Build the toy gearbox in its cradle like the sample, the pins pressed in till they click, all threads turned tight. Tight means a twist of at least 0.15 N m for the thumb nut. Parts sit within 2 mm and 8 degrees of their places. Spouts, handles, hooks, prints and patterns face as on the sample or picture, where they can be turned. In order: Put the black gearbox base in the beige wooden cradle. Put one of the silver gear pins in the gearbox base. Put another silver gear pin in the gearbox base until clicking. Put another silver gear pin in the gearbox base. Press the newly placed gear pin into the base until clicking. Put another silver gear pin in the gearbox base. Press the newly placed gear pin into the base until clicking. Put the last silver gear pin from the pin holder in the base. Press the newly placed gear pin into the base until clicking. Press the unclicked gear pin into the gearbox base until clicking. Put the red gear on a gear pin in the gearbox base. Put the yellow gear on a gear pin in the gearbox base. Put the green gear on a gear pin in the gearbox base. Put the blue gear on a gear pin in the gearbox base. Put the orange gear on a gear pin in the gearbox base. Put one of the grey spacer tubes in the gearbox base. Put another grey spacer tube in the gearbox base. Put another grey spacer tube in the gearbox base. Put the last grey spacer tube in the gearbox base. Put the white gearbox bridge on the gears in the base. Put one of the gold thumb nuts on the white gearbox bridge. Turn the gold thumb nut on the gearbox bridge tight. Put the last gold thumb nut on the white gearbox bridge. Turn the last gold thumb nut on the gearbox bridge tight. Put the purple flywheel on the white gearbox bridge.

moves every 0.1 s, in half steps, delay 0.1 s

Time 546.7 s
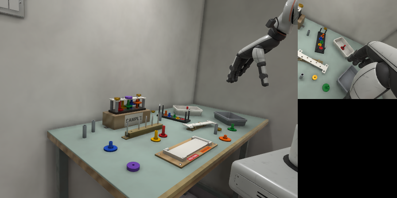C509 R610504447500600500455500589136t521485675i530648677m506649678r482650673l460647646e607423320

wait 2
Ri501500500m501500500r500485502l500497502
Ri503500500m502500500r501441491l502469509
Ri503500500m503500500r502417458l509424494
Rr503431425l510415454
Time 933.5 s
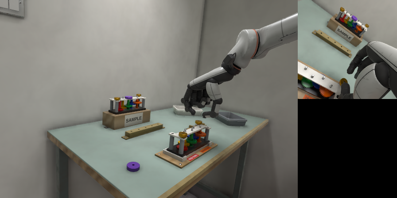C509 R551538409500600500431500572014t524541655i525592656m509562605r486558593l469557583e627455299

R446496447l500499501
R434504434l500499501
R431506428499502502500
R429506427499502502500
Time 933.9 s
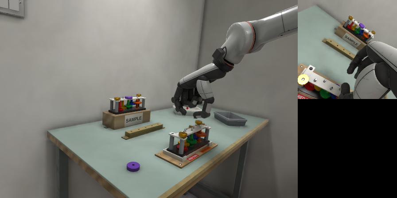C509 R538538397500600500431500573014t524541655i525592656m509562605r486557594l469556584e629455297

R429508427
R428508429500502500500
R430506430
R429506427497502501500
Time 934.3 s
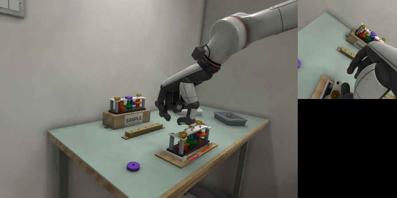C509 R522539381500600501433499574014t524541655i525592656m509562605r486557594l469555584e631455298

R430508430
R430512430
R436522435499500502500
R446538447499502502500
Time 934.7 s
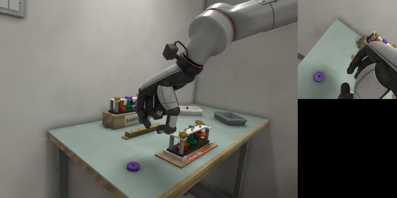C509 R507542365501600501433500575014t524541655i525592656m509562605r486557594l469555584e626455302

R461552461
R478556476
R490550488
R499540497
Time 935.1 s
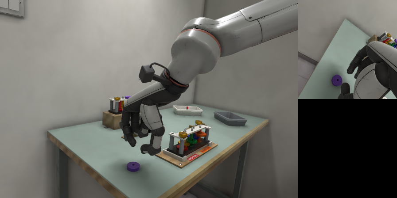C509 R499553357501600500434500575014t524541655i525592656m509562605r486557594l469555584e619455305

R503522499
hold
hold
hold
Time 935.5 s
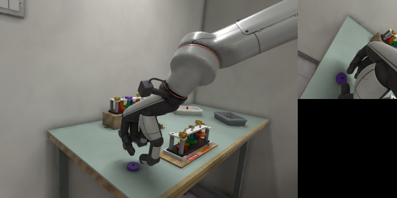C509 R499557357500600500434500575014t524541655i525592656m509562605r486557594l469555584e617455305

hold
Rt499497500i499503500
Rt499492500i499508500
Ri499507500
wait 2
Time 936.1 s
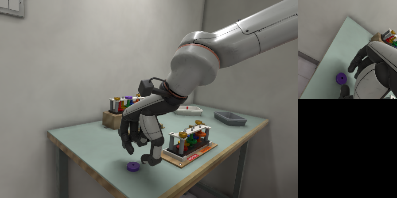C509 R499557357500600500434500575024t523535655i524599656m509562605r486557594l469555584e617455305

hold
R500500500
R499502502
R496504505
R496506505
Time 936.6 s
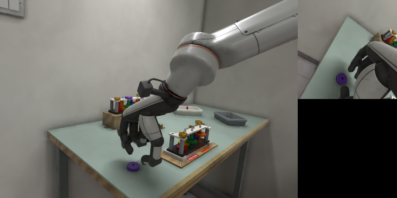C509 R498558357500600500434500575026t523534655i524600656m509562605r486557594l469555584e616455305

R496506505
R496506503
R496506503
R496508503
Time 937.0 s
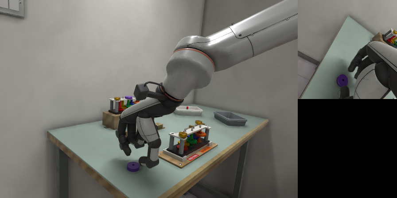C509 R497560358500600500434500575026t523534655i524600656m509562605r486557594l469555584e614455306

R496508505
R498508504
R500508500
R503508499
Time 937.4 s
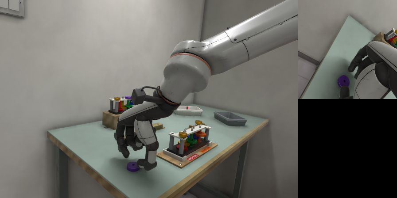C509 R496562358500600500434500575026t523534655i524600656m509562605r486557594l469555584e612456307

R502510501
R502510501
R502510501
R503508499
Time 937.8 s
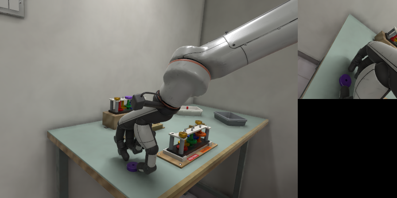C509 R496564358500600500434500575026t523534655i524600656m509562605r486557594l469555584e611456307

R503508499
R500508500
R500508500
R503498499
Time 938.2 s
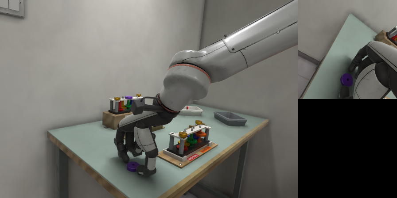C509 R496566359500600500434500575025t523534655i524599655m509562605r486557594l469555584e611456307

R503496499
Ri500501501
hold
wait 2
Rt501507500i500495501
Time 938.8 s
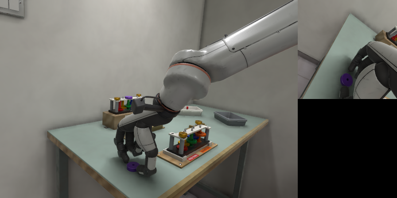C509 R496565358500600500434500575026t523533655i524600656m509562605r486557594l469555584e611456307

Ri500495500
Ri501495500
Ri501495500
Ri501495500
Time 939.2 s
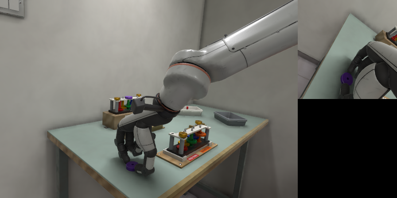C509 R496565358500600500434500575017t524540655i524594656m509562605r486557594l469555584e611456307

Rt500501500i500495500
Rt500498499i500499499
Rt500501499i500498499m500500498r500501498l501500498
Rt500502498m500499495r500500496l501501496
Rt500505499i500496499r500500496
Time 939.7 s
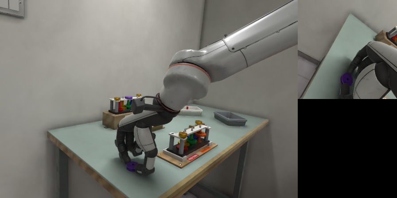C509 R496565358500600500434500575016t524539654i525591656m509562605r486557593l470555584e611456307

R502488501m500500495r500500496l501501496
R502472501m500500495r500500496l501501497
R507450504r500500496l500501497
R519428511m500500496r500501496l500501497
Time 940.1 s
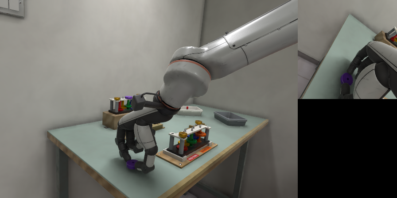C509 R496563359500600500434500575014t524541654i525590656m509562598r486557588l470557579e612456307

R536422522m500501496r500501496l500501497
R556430536
R570448548m500501498r499502498l500501498
R580460555
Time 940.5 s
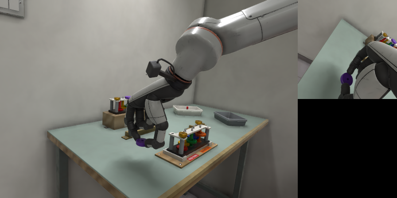C509 R503548363499600500434499575014t524541655i525590656m509562593r486558583l470558575e622455304

R582468556
R584470557
R584470557
R584470557
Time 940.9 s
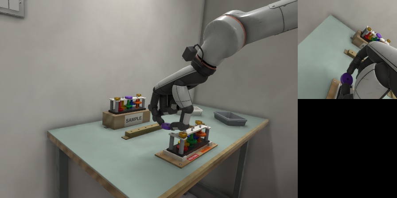C509 R520540376499600500434500575014t524541655i525590656m509563592r486559582l469559574e631455298

R577476551
R566486543
R552506534
R535528524
